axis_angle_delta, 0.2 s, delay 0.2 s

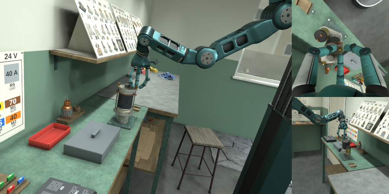R 611 55 221, 0 1 -100, -26 97 1, 24, tips 0 -20 152, 17 10 152, -18 10 152. Base. Camera 438 954 462, 12 -94 -31, -97 -19 18

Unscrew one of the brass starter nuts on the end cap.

position: 0.1 -0.1 -0.5; rotation: -0.01 0.01 -1.00 38.2; gripper: 2.5; thumb: 0.0 0.0 0.0; index: 0.0 0.0 0.0; middle: -0.1 0.1 0.0
base: 0.0 0.0 0.0
